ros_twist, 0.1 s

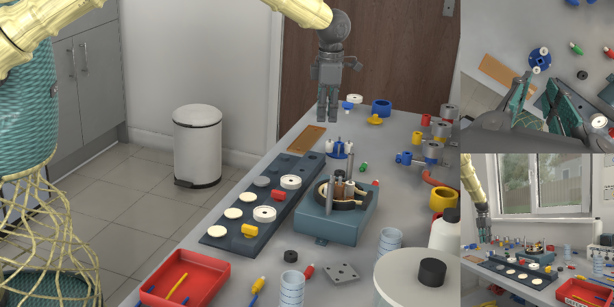R 909 31 122, 1 0 -100, -7 -100 0, 30. Camera 680 -1482 747, -1 90 -45, 100 2 1

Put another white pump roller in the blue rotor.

twist: {linear: {x: 0.014, y: -0.145, z: 0.171}, angular: {x: 0.00, y: 0.07, z: 0.27}}
gripper: {position: 0.030}
